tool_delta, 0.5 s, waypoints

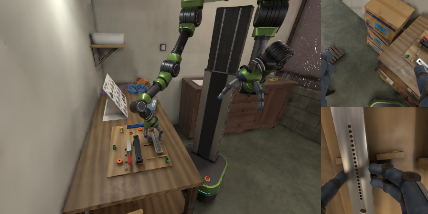R -43 590 715, 1 100 -9, -97 -1 -22, 34, tips 0 -52 145, 12 0 141, -12 -1 140. L 322 237 536, -38 77 -51, -80 0 59, 126, tips 0 75 145, 12 -74 147, -12 -74 147. Base. Camera 618, 1 45 89, 100 -2 0

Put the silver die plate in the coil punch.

R506500429500500500486t500520499i500485490m500485491 L500500500 B500500500
